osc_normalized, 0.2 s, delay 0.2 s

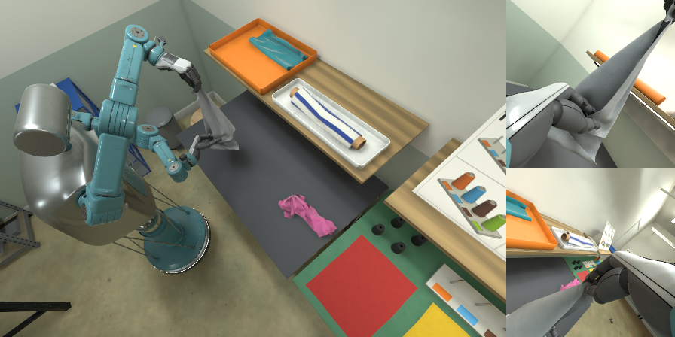R 545 -96 517, 13 -24 -96, 45 -85 28, 0, tips 14 49 121, 22 54 125, 4 52 124. L 533 -143 275, 93 -35 -7, -35 -94 0, 0, tips 15 -41 125, 21 -53 126, 4 -48 126. Base. Camera 367 -798 1073, 21 47 -86, 79 -59 -13

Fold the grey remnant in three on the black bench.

[0.000, 0.000, 0.000, 0.000, 0.000, 0.000, 1.00, 0.000, 0.000, 0.000, 0.000, 0.000, 0.000, 0.000, 0.000, 0.000, 0.000, 0.000, 0.000, 0.000, 0.000, 0.000, 1.00, 0.000, 0.000, 0.000, 0.000, 0.000, 0.000, 0.000, 0.000, 0.000, 0.000, 0.000, 0.000]
